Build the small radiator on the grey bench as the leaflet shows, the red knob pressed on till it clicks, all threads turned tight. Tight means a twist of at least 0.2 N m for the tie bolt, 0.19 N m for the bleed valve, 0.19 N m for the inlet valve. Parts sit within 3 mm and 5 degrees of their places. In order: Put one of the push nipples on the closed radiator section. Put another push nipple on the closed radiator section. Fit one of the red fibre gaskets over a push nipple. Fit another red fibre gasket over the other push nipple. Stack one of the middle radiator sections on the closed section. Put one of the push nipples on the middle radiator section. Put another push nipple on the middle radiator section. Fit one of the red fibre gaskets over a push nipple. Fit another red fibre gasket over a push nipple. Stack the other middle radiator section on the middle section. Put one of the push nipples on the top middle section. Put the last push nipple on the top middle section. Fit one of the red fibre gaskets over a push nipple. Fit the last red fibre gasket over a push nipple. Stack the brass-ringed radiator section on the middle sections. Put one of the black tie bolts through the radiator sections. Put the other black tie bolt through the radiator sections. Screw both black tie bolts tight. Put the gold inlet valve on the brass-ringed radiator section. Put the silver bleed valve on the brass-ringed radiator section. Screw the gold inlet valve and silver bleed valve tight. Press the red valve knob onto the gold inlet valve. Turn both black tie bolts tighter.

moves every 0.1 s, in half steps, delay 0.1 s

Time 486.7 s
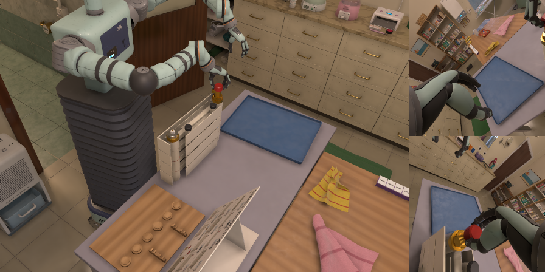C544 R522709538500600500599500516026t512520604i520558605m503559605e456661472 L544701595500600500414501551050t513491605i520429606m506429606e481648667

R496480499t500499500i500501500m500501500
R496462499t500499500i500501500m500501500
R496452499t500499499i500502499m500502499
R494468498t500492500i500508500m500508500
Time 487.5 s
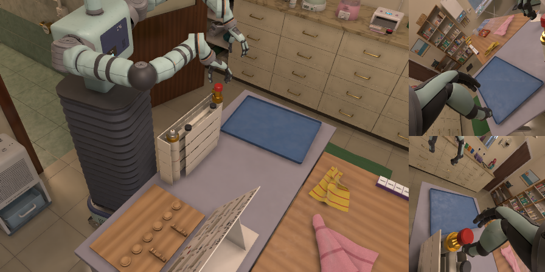C544 R522701538500600500599500516051t512508604i520570605m504572605e456656472 L544701595500600500414501551050t513491605i520429606m506429606e481648667

hold
hold
Ri500501500m500499500
Rt500497501i499505501m499490497
Rt500491501i496511501m499476486
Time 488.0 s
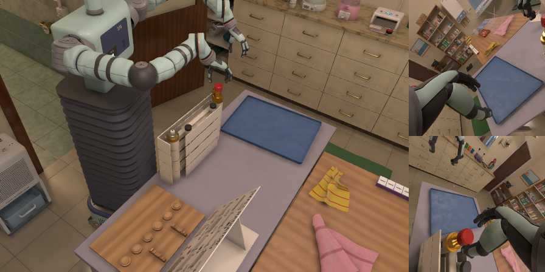C544 R522701538500600499599500516052t513507604i520572605m505571605e456656472 L544701595500600500414501551050t513491605i520429606m506429606e481648667

Rt500486499i494515499m499470471
Rt500486498i494512497m501475462
hold
Rm501496489
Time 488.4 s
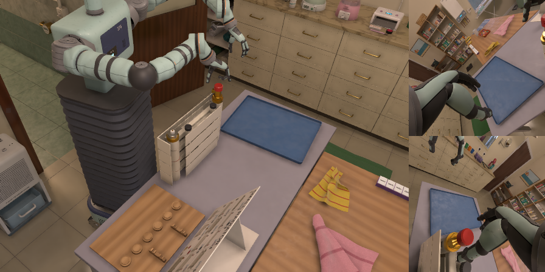C544 R522702538500600500599500516057t513493604i514587605m504539572e456656472 L544702595500600500414501551050t513491605i520429606m506429606e481648667

Rm500499495
hold
hold
hold
